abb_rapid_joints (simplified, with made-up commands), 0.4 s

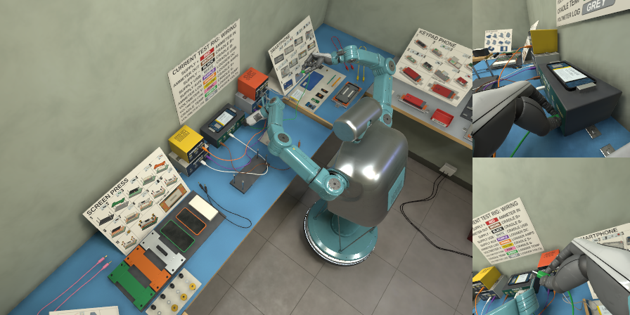R joints 144 63 -80 113 -86 56 -81, 569 -156 343, 22 85 -47, 97 -26 0, 1, tips 17 34 125, 16 56 126, 7 45 63. L joints 121 0 -107 61 -121 98 -18, 749 99 41, 61 0 -79, -1 -100 0, 0, tips 17 -37 123, 16 -56 126, 7 -45 62. Torso joints 89. Base. Camera 55 1002 1474, 34 -41 -85, -77 -63 -1
T_ROB_R: MoveAbsJ [143.7,62.9,-79.5,113.0,-86.1,56.1,-80.8], v10, fine, tool0;
T_ROB_R: g_MoveTo 1.0;
T_ROB_R: Set_thumb [16.6,34.4,124.6];
T_ROB_R: Set_index [16.0,55.8,125.9];
T_ROB_R: Set_middle [6.7,45.1,62.7];
T_ROB_L: MoveAbsJ [120.9,0.2,-107.3,61.3,-121.0,97.8,-18.2], v10, fine, tool0;
T_ROB_L: g_MoveTo 0.0;
T_ROB_L: Set_thumb [16.6,-37.1,123.4];
T_ROB_L: Set_index [15.9,-56.3,125.9];
T_ROB_L: Set_middle [6.8,-44.9,62.3];
Set_torso [88.8];
Set_base [0.0,0.0,0.0];

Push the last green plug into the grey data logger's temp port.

T_ROB_R: g_MoveTo 0.0;
T_ROB_R: Set_thumb [16.9,42.9,122.4];
T_ROB_R: Set_index [17.8,46.4,122.9];
T_ROB_R: Set_middle [6.7,45.2,62.7];
T_ROB_L: MoveAbsJ [121.3,1.7,-107.2,66.0,-121.5,98.9,-14.5], v50, fine, tool0;
T_ROB_L: g_MoveTo 2.7;
T_ROB_L: Set_thumb [16.1,-31.9,123.5];
T_ROB_L: Set_index [15.4,-61.0,125.1];
T_ROB_L: Set_middle [6.7,-44.5,62.7];
Set_base [0.0,0.1,0.0];
